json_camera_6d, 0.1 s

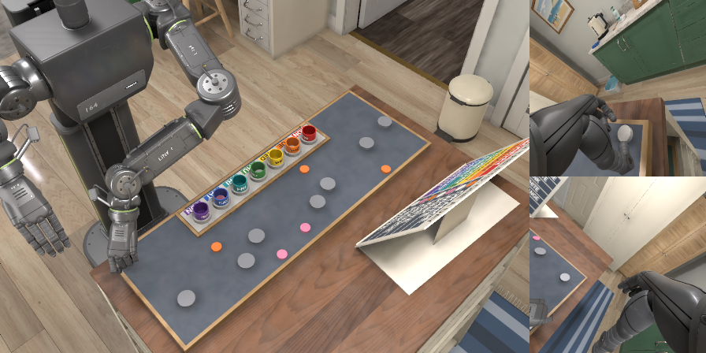R -386 92 963, 3 62 78, 67 57 -48, 81, tips 13 -10 103, 18 89 104, 3 90 105, -11 90 102, -24 88 86. L -325 194 1236, 3 62 78, 11 -78 62, 22, tips 14 -15 91, 14 -63 92, 5 -37 62, -9 -34 56, -18 -33 50. Camera 1106, -3 -63 -78
{"right": {"position": [-0.386, 0.092, 0.963], "rotation": [0.741, -0.539, 0.401, 0.671, 0.566, -0.479], "gripper": 0.081, "thumb": [0.013, -0.010, 0.103], "index": [0.018, 0.089, 0.104], "middle": [0.003, 0.090, 0.105], "ring": [-0.011, 0.090, 0.102], "little": [-0.024, 0.088, 0.086]}, "left": {"position": [-0.325, 0.194, 1.236], "rotation": [-0.993, -0.069, 0.098, 0.115, -0.779, 0.616], "gripper": 0.022, "thumb": [0.014, -0.015, 0.091], "index": [0.014, -0.063, 0.092], "middle": [0.005, -0.037, 0.062], "ring": [-0.009, -0.034, 0.056], "little": [-0.018, -0.033, 0.050]}}

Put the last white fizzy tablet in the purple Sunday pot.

{"right": {"position": [-0.386, 0.092, 0.963], "rotation": [0.742, -0.538, 0.400, 0.669, 0.567, -0.480], "gripper": 0.081, "thumb": [0.013, -0.010, 0.103], "index": [0.018, 0.089, 0.104], "middle": [0.003, 0.090, 0.105], "ring": [-0.011, 0.090, 0.102], "little": [-0.024, 0.088, 0.086]}, "left": {"position": [-0.326, 0.195, 1.237], "rotation": [-0.993, -0.068, 0.098, 0.115, -0.776, 0.621], "gripper": 0.022, "thumb": [0.013, -0.015, 0.091], "index": [0.014, -0.063, 0.092], "middle": [0.005, -0.037, 0.061], "ring": [-0.009, -0.034, 0.056], "little": [-0.018, -0.033, 0.050]}}
